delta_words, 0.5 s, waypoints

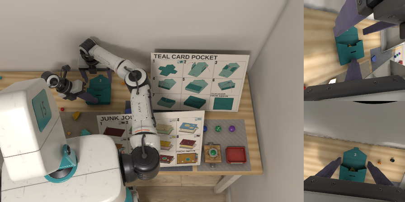R -270 1301 743, 0 100 -2, 100 0 0, 106. L -281 1311 633, 57 82 2, 82 -57 0, 0. Base. Camera 2151, -1 90 43, 100 1 0

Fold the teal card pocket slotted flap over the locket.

R left 1 down 30 away 46 tipaway 6 close 18 L down 7 away 1 tipleft 1 open 1
